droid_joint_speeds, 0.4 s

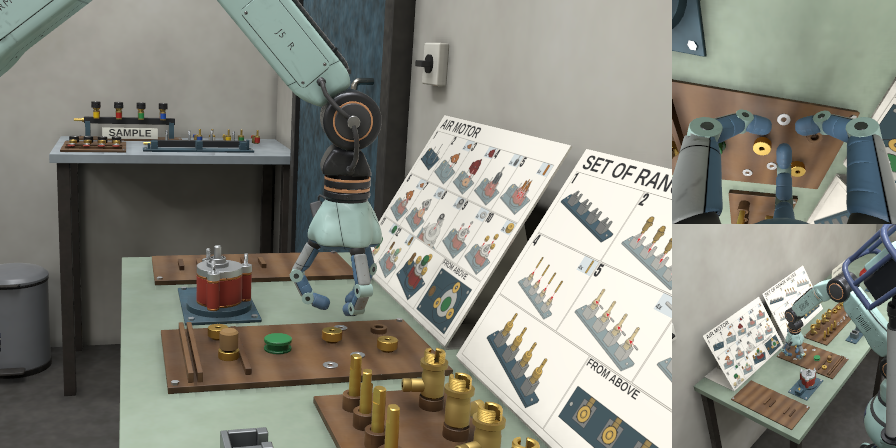R joints 10 36 95 2 42 10, 510 -90 27, 0 0 -100, 94 -35 0, 29, tips 0 -24 133, 19 11 133, -19 11 133. Torso joints 277. Base. Camera 225 -1052 364, 27 94 -22, 96 -26 4

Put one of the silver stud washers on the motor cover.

[0.00, 0.09, 0.01, 0.00, -0.10, 0.00, 0.80, 0.000, 0.000, 0.000, 0.000, 0.000, 0.000, 0.000, 0.000, 0.000, 0.000, 0.000, 0.000, 0.000]
